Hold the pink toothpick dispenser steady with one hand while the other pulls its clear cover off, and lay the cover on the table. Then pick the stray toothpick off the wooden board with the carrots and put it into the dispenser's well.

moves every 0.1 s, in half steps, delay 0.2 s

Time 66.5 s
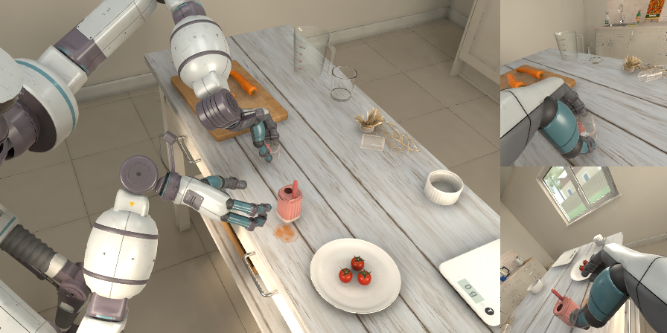C543 R503707443577544546551499414074t521511653i530605655m506605655e412759363 L517732515541591490475500403046t521479653i529413655m506412654e444639588

L500502500t503473495i500517496m500510497
Lt501492499i500505499m500503499
Lt500501500i500499500m500499500
hold
Li500499500m500499500
Lt500500499i500499500m500499500
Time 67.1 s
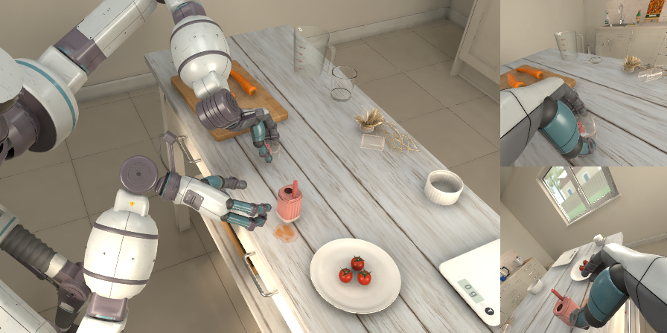C543 R503707443577544546551499414074t521511653i530605655m506605655e412759363 L517732515541591490475500403049t521481653i530412655m506411654e444640588

Lt500502500i500497500m500497500
Lt500505500i500491500m500492500
Lt500506500i500489500m500489500
Lt500507500i500488500m500489500
Lt500504500m500492500
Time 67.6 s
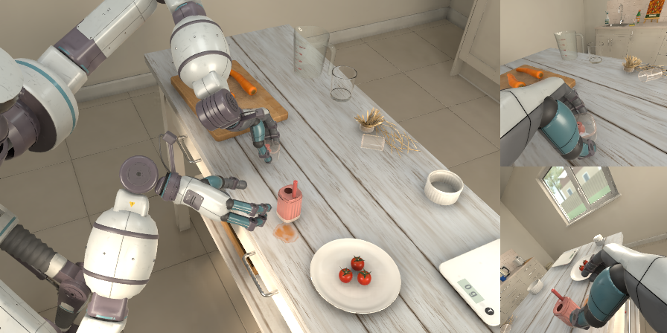C543 R503707443577544546551499414074t521511653i530605655m506605655e412759363 L517732515541591490475500403062t521486653i530403655m506403655e444640588

Lt500501500
hold
hold
L500496500
L497486501
L495474502
